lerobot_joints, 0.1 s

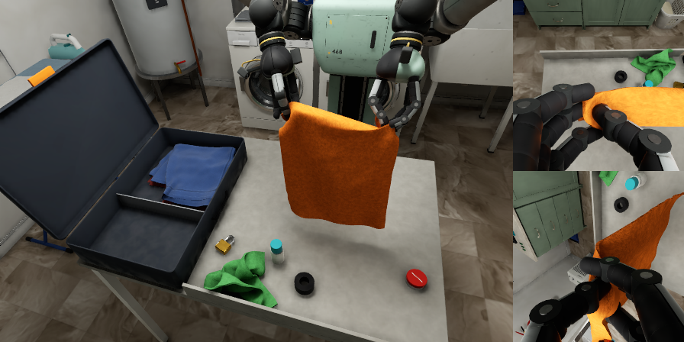R joints 139 31 -117 94 -50 17 -28, 674 -84 425, 57 35 -75, -78 -6 -62, 0, tips 0 3 141, 23 -8 141, 0 19 150, -23 -6 143. L joints 140 28 -114 95 -67 8 -116, 668 134 426, 64 -5 -77, -8 -100 0, 2, tips 0 3 144, 23 -13 143, 0 -17 150, -23 1 145. Torso joints 685. Base. Camera 1267 105 853, -64 -31 -70, -34 93 -10
{"right_j1.pos": 138.6, "right_j2.pos": 31.1, "right_j3.pos": -116.9, "right_j4.pos": 93.8, "right_j5.pos": -49.6, "right_j6.pos": 17.1, "right_j7.pos": -27.7, "right_grip.pos": 0, "right_thumb_x.pos": 0.0, "right_thumb_y.pos": 3.2, "right_thumb_z.pos": 140.9, "right_index_x.pos": 23.0, "right_index_y.pos": -7.8, "right_index_z.pos": 140.6, "right_middle_x.pos": 0.0, "right_middle_y.pos": 18.8, "right_middle_z.pos": 149.8, "right_ring_x.pos": -23.0, "right_ring_y.pos": -6.2, "right_ring_z.pos": 143.2, "left_j1.pos": 140.1, "left_j2.pos": 27.5, "left_j3.pos": -114.4, "left_j4.pos": 95.0, "left_j5.pos": -66.8, "left_j6.pos": 8.3, "left_j7.pos": -116.2, "left_grip.pos": 2, "left_thumb_x.pos": 0.0, "left_thumb_y.pos": 2.6, "left_thumb_z.pos": 143.8, "left_index_x.pos": 23.0, "left_index_y.pos": -12.7, "left_index_z.pos": 142.8, "left_middle_x.pos": 0.0, "left_middle_y.pos": -17.4, "left_middle_z.pos": 149.6, "left_ring_x.pos": -23.0, "left_ring_y.pos": 1.3, "left_ring_z.pos": 144.7, "t1.pos": 685.0, "forward.pos": 0.0, "left.pos": 0.0, "turn_left.pos": 0.0}

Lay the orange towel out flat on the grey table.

{"right_j1.pos": 138.5, "right_j2.pos": 31.6, "right_j3.pos": -116.9, "right_j4.pos": 94.1, "right_j5.pos": -49.5, "right_j6.pos": 17.0, "right_j7.pos": -27.6, "right_grip.pos": 0, "right_thumb_x.pos": 0.0, "right_thumb_y.pos": 19.8, "right_thumb_z.pos": 129.4, "right_index_x.pos": 23.0, "right_index_y.pos": -7.6, "right_index_z.pos": 140.4, "right_middle_x.pos": 0.0, "right_middle_y.pos": -7.1, "right_middle_z.pos": 139.7, "right_ring_x.pos": -23.0, "right_ring_y.pos": -10.9, "right_ring_z.pos": 139.9, "left_j1.pos": 140.1, "left_j2.pos": 27.5, "left_j3.pos": -114.5, "left_j4.pos": 95.0, "left_j5.pos": -67.0, "left_j6.pos": 8.2, "left_j7.pos": -116.2, "left_grip.pos": 0, "left_thumb_x.pos": 0.0, "left_thumb_y.pos": -19.3, "left_thumb_z.pos": 129.0, "left_index_x.pos": 23.0, "left_index_y.pos": -13.6, "left_index_z.pos": 142.8, "left_middle_x.pos": 0.0, "left_middle_y.pos": 6.8, "left_middle_z.pos": 139.6, "left_ring_x.pos": -23.0, "left_ring_y.pos": 10.0, "left_ring_z.pos": 140.1, "t1.pos": 685.0, "forward.pos": 0.0, "left.pos": 0.1, "turn_left.pos": 0.0}
